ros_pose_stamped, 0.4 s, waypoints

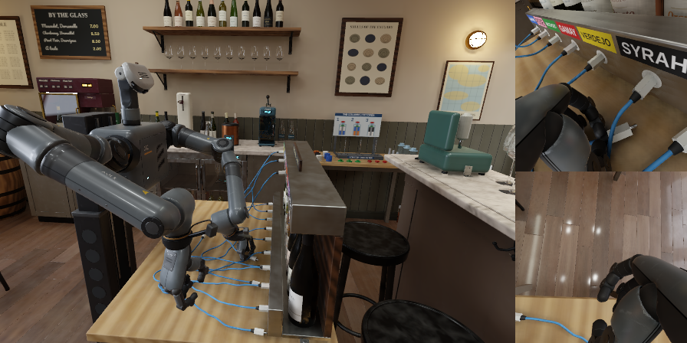R 425 -460 179, 34 50 -80, -41 -69 -60, 11, tips 17 27 107, 26 66 109, 6 43 75, -13 41 67. L 504 -58 -3, 20 -16 -97, -32 -94 9, 0, tips 17 -37 106, 25 -53 107, 6 -44 65, -13 -42 58. Base. Camera 601 -997 636, -7 96 -28, 100 8 2
right_pose: {position: {x: 0.4254, y: -0.4599, z: 0.1786}, orientation: {x: -0.913, y: 0.257, z: -0.101, w: 0.300}}
right_gripper: {position: 0.0113}
right_thumb: {thumb_x: 0.0172, thumb_y: 0.0266, thumb_z: 0.1074}
right_index: {index_x: 0.0257, index_y: 0.0655, index_z: 0.1089}
right_middle: {middle_x: 0.0056, middle_y: 0.0434, middle_z: 0.0750}
right_ring: {ring_x: -0.0131, ring_y: 0.0405, ring_z: 0.0666}
left_pose: {position: {x: 0.5037, y: -0.0583, z: -0.0029}, orientation: {x: 0.979, y: -0.158, z: 0.111, w: 0.063}}
left_gripper: {position: 0.0000}
left_thumb: {thumb_x: 0.0171, thumb_y: -0.0370, thumb_z: 0.1060}
left_index: {index_x: 0.0245, index_y: -0.0529, index_z: 0.1072}
left_middle: {middle_x: 0.0056, middle_y: -0.0440, middle_z: 0.0650}
left_ring: {ring_x: -0.0134, ring_y: -0.0417, ring_z: 0.0578}
base: {forward: 0.0000, left: 0.0000, turn_left: 0.000}

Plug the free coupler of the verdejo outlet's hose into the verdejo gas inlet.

right_pose: {position: {x: 0.4257, y: -0.4600, z: 0.1783}, orientation: {x: -0.913, y: 0.257, z: -0.101, w: 0.300}}
right_gripper: {position: 0.0115}
right_thumb: {thumb_x: 0.0172, thumb_y: 0.0267, thumb_z: 0.1074}
right_index: {index_x: 0.0254, index_y: 0.0656, index_z: 0.1084}
right_middle: {middle_x: 0.0056, middle_y: 0.0432, middle_z: 0.0746}
right_ring: {ring_x: -0.0135, ring_y: 0.0405, ring_z: 0.0659}
left_pose: {position: {x: 0.4990, y: -0.0548, z: -0.0025}, orientation: {x: 0.979, y: -0.159, z: 0.110, w: 0.063}}
left_thumb: {thumb_x: 0.0187, thumb_y: -0.0474, thumb_z: 0.1018}
left_index: {index_x: 0.0236, index_y: -0.0434, index_z: 0.1017}
left_middle: {middle_x: 0.0056, middle_y: -0.0450, middle_z: 0.0635}
left_ring: {ring_x: -0.0134, ring_y: -0.0425, ring_z: 0.0563}
